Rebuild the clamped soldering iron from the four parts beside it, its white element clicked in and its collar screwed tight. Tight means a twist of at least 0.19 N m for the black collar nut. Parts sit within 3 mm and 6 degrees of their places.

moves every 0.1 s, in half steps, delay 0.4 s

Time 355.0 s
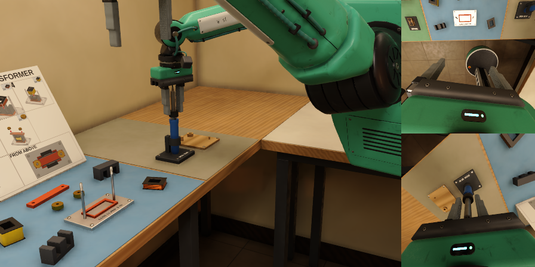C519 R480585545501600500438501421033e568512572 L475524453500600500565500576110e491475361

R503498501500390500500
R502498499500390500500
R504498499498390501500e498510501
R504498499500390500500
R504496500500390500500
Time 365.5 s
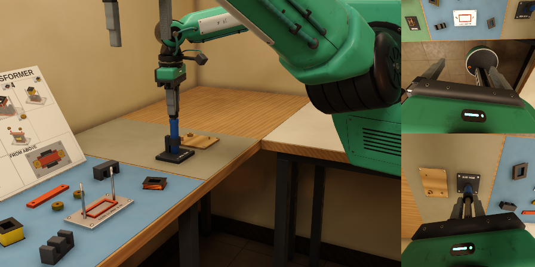C519 R480585545501600500455500410025e568513572 L475524453500600500565500576110e491475361

R502498499500612500500
R502498499500612500500
R502496499500612500500e494476485
R502496499500612500500
R502496499500612500500
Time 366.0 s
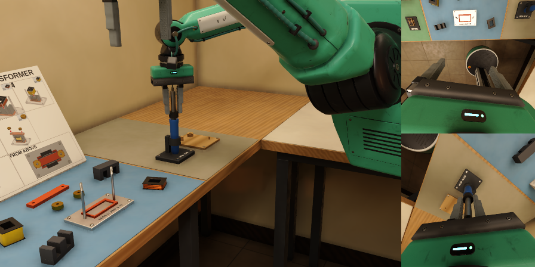C519 R480585545501600500400501494025e568509571 L475524453500600500565500576110e491475361

R502496499500594500500
R502496499500552500500
R502496499500516500500
hold
hold
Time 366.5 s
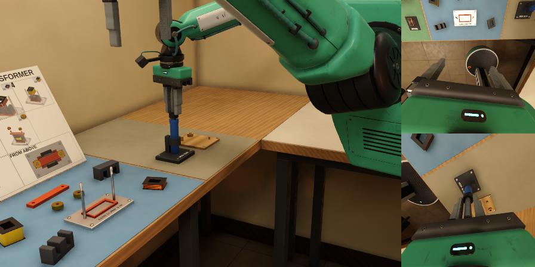C519 R480585545501600500440500580025e567503568 L475524453500600500565500576110e491475361

R502496499500498500510
R502496499500498500508
hold
hold
R504500500498484501500
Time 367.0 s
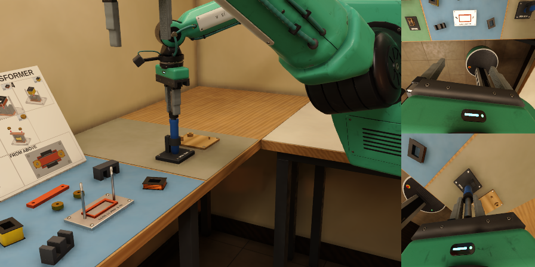C519 R480585545501600500446500584025e567503568 L475524453500600500565500576110e491475361

R504500500498444501500
R503498501500410500500
R503498501501398502500
R504498500501394502500
R504498500500394500500
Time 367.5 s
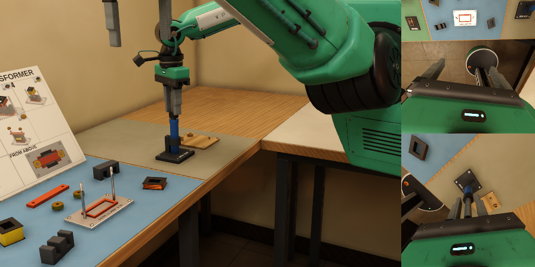C519 R480585545501600499431501573033e567504569 L475524453500600500565500576110e491475361

R503498501502394499500
R502498499500396500500
R504498499500396500500
R503498501500396500500
R503498501500394500500
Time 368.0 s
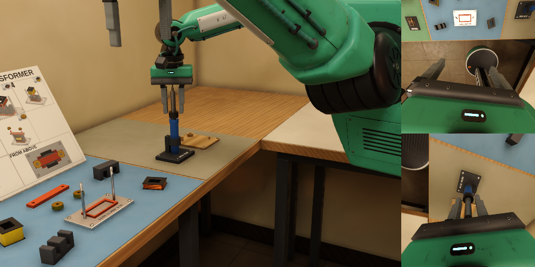C519 R480584545501600500401501484033e568509571 L475524453500600500565500576110e491475361

R503498501500394500500e498512501
R503498501499396503500
R504498499498396501500
R504498500500396500500
R502498499500394500500
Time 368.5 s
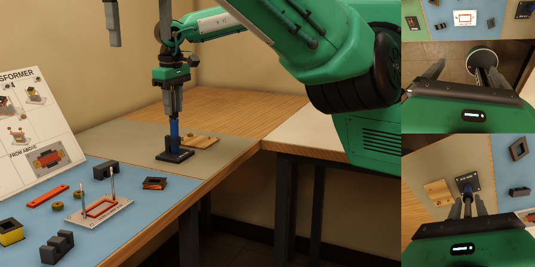C519 R480584546501600500458501409033e568513572 L475524453500600500565500576110e491475361

R502498499500394500500
R502498499501394502500
R504498500500394500500
R504498500500394500500e497508499
R502498499500396500500
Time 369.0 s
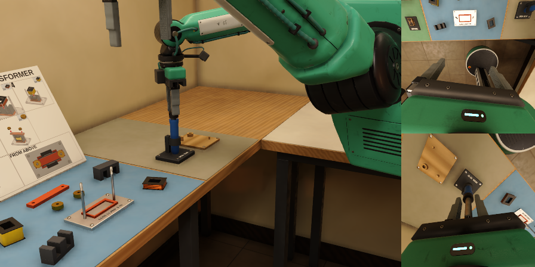C519 R480584545501600500552500415033e568517574 L475524453500600500565500576110e491475361

R502498499500396500500
R504498500500396500500
R504498500500396500500
R503498501500412500500
R503498501500452500500
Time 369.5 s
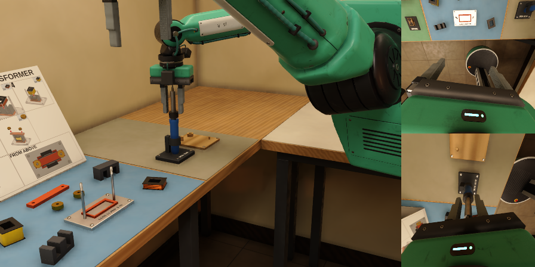C519 R480584545501600501600499497033e568519574 L475524453500600500565500576110e491475361

hold
R502498499500498500500
R502498499500500500483
hold
R504498500
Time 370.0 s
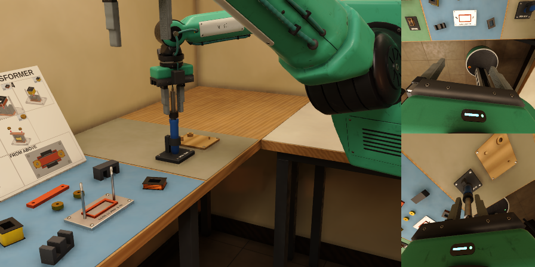C519 R480584545501600501584499554033e568521575 L475524453500600500565500576110e491475361

hold
R502498499498516501500
R502498499498554501500
R502498499501588502500e496490495
R502498499501600502500
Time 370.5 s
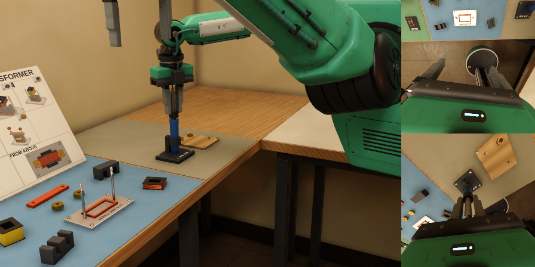C519 R480584545501600501584499554025e568521575 L475524453500600500565500576110e491475361

R502498499500602500500
R502498499500602500500
R502498499500602500500
R502498499501602502500
R502498499501602502500
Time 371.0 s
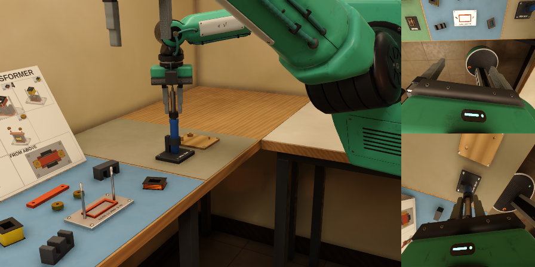C519 R480584545501600500599499483025e568519574 L475524453500600500565500576110e490475361

R502498499500602500500e500484494
R502498499500600500500
R502498499501602502500
R502498499501602502500
R502498499500602500500
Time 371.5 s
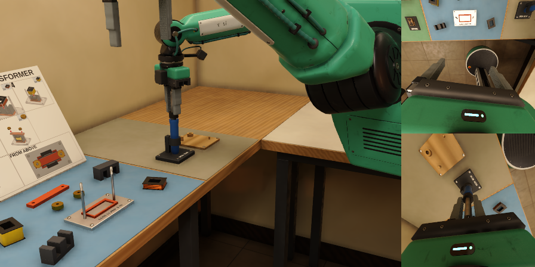C519 R480584545501600500543500410025e568516573 L475524453500600500565500576110e490475361

R502498499500602500500
R502498499500600500500
R502498499501600502500
R502498499501602502500
R502498499500602500500
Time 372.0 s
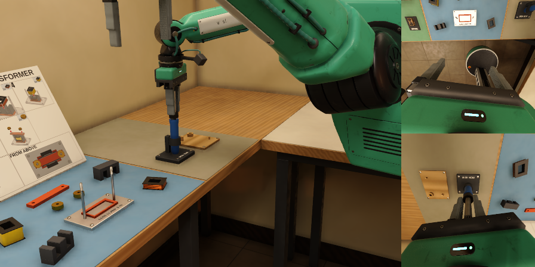C519 R480585545501600500452501412025e568513573 L475524453500600500565500576110e490475361

R502498499500602500500e493484488
R502498499500596500500
R502498499500580500500
R503498501500556500500
R503498501500528500500
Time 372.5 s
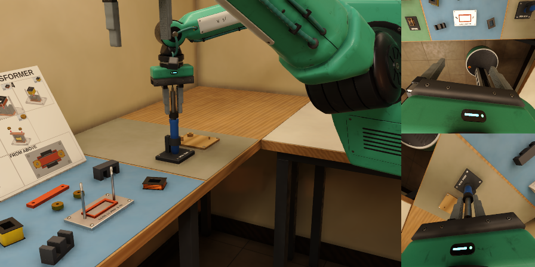C519 R480585545501600500401501486025e567509571 L475524453500600500565500576110e490475361

hold
R503498501500502500500
hold
R503498501500516500500
R502498499500554500500
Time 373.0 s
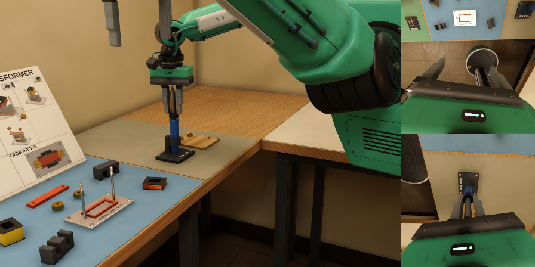C519 R480585545501600500404501529024e567507570 L475524453500600500565500576110e491475361

R502498499501570502500
R503496501501546502500
hold
hold
hold
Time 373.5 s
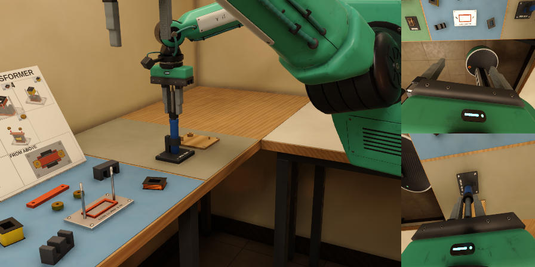C519 R480585545501600501417500556025e567506569 L475524453500600500565500576110e491475361

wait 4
R503494501500522500500
R503494501500540500500
R503496501500530500500
hold
hold
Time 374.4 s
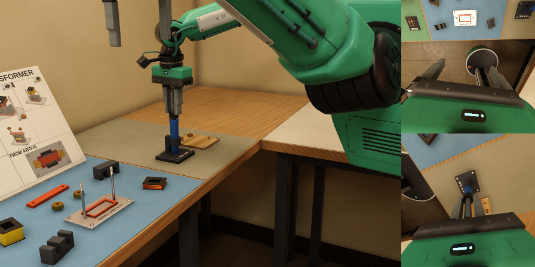C519 R480585545501600500422501563025e567505569 L475524453500600500565500576110e491475361

R503496501501502502510
R503496501501502502509
hold
hold
R504498499498494501500
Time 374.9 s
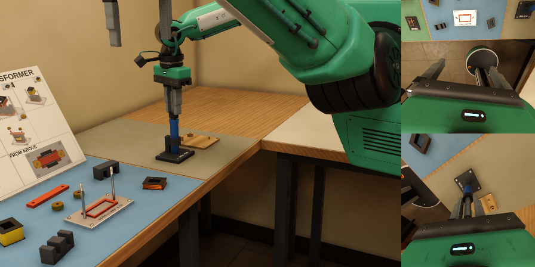C519 R480585546501600500434501575024e567504569 L475524453500600500565500576110e491475361

R504498499500456500500
R502498499500418500500
R502498499500400500500
R504498500500396500500
R504498500500394500500
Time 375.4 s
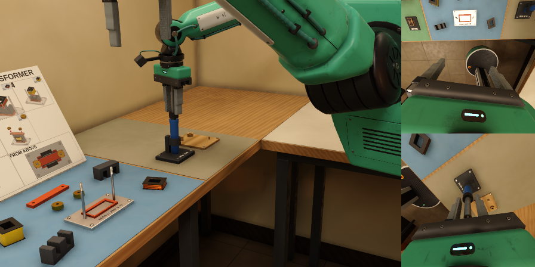C519 R480584546500600500430500572033e567505569 L475524453500600500565500576110e490475361

R502498499500396500500
R503498501500398500500e496516501
R503498501500396500500
R504498500501396502500
R504500500500404500500
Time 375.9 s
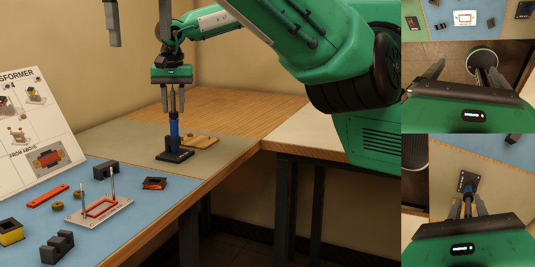C519 R480584545501600500401501486033e568510572 L475524453500600500565500576110e491475361

R503498501500438500500
hold
hold
R504498499500500500483
hold
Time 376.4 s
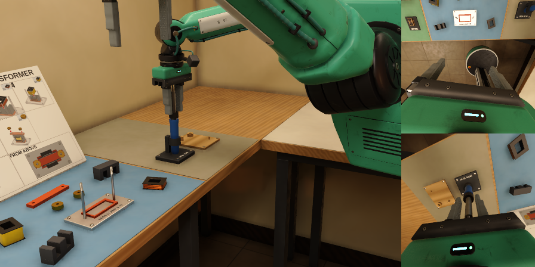C519 R480584546501600500450501413033e568513573 L475524453500600500565500576110e491475361

hold
hold
R504498500500508500500
R504498500500542500500
R504498500500572500500
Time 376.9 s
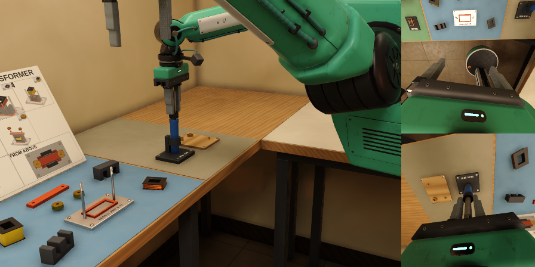C519 R480584545501600500454501411024e568513573 L475524453500600500565500576110e491475361

R504498500500556500500
R504498500500522500500
hold
hold
R503498501500542500500e494490491
R503498501500576500500
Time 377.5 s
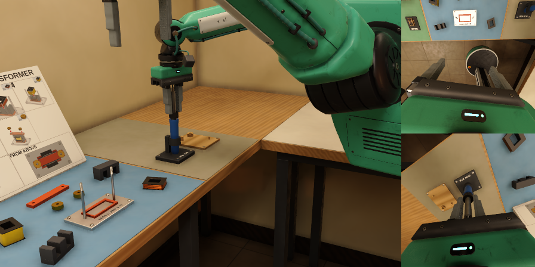C519 R480584545501600500426501433024e568512573 L475524453500600500565500576110e491475361

R503498501500558500500
hold
hold
hold
R503498503503522501500
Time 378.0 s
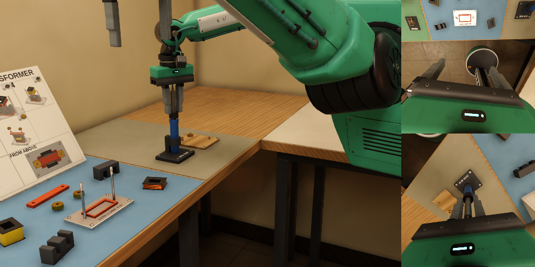C519 R480584545501600499408501461025e568510572 L475524453500600500565500576110e491475361

R503498503503540501500
R501498504500530500500
hold
R503498503
hold
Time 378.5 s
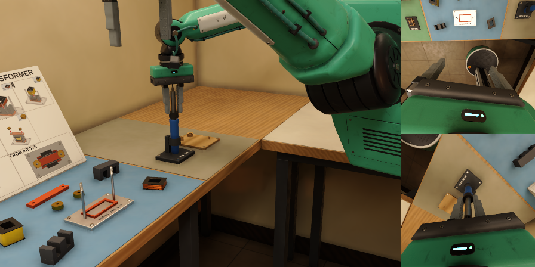C519 R480584545501600500403501475024e568509571 L475524453500600500565500576110e491475361

R503498503503508501500
R503498503503542501500
R503498503500570500500
R503498501500556500500
hold
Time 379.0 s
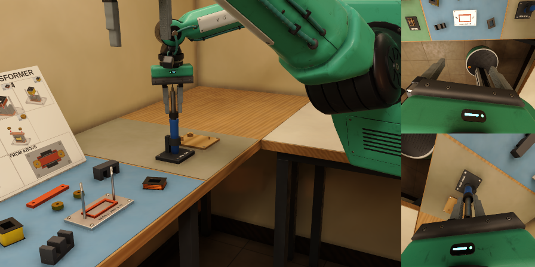C519 R480584545501600499401501484024e568509571 L475524453500600500565500576110e491475361

hold
hold
R503498501500500500500
hold
hold
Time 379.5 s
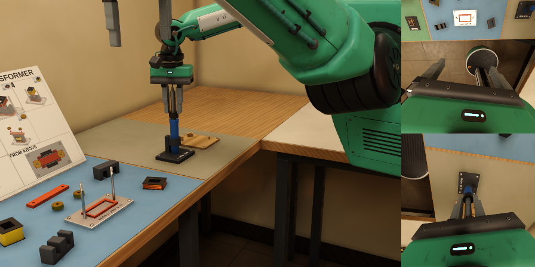C519 R480584545501600500402501520025e568508571 L475524453500600500565500576110e491475361

hold
R503498501500500500500
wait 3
R503498501500500500523
hold
hold
R504498499
hold
R502484499501498502500
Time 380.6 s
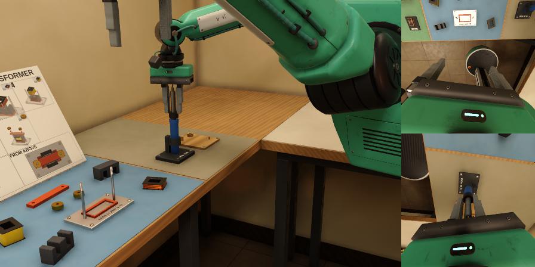C519 R480584545501600499402501521035e568508571 L475524453500600500565500576110e491475361

R503464501
R503438503
R505414502502500499500
R504400499
R505396496
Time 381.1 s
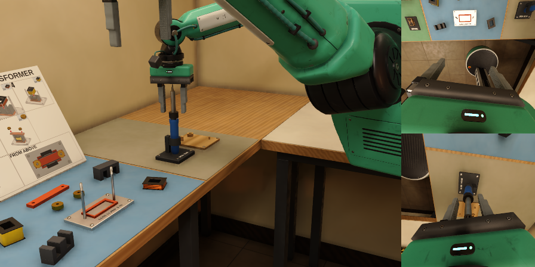C519 R480582545500600500402500520048e568506571 L475524453500600500565500576110e491475361

R518404486
R538418472
R546438469
R539458474
R526478483
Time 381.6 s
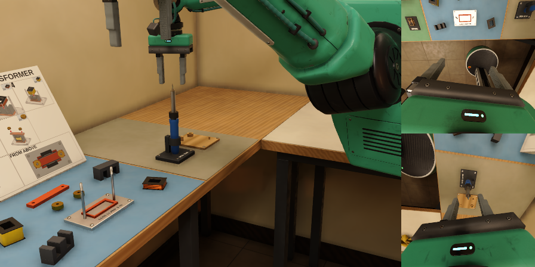C519 R481558545501600500402500520048e572494568 L475524453500600500565500576110e491475361

hold
hold
hold
R504498499
hold
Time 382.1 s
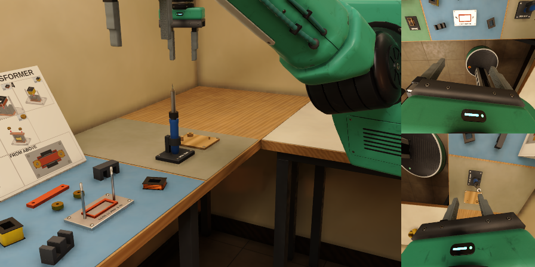C519 R489546539500600501402500520048e577487569 L475524453500600500565500576110e490475361

hold
R504500499
hold
hold
R501500502498500501492
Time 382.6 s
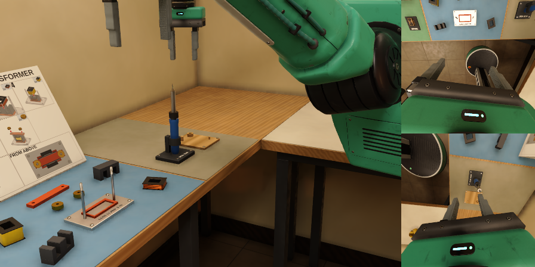C519 R489546539501600501402501520048e577487569 L475524453500600500565500576110e491475361

R490510508498502501500
R479526519500504500500
R468546528500506500500
R463562532500508500500
R473580524
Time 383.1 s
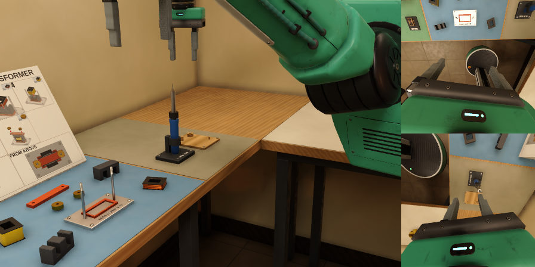C519 R488548539501600500402501520040e576488569 L475524453500600500565500576110e491475361

R490590513
R500592504
R503582501
R504564500
R504546500
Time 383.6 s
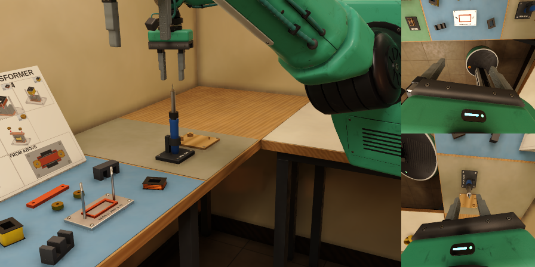C519 R480566545501600500403501525040e570499569 L475524453500600500565500576110e491475361

R502532499
R504522499e491508495
R504510500
hold
R503498501
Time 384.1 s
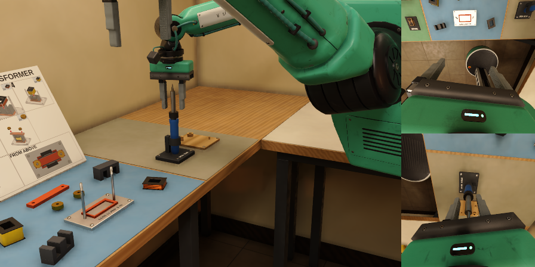C519 R480583545501600500403501525040e568508571 L475524453500600500565500576110e491475361

R502498499500500500460
hold
hold
hold
hold
hold
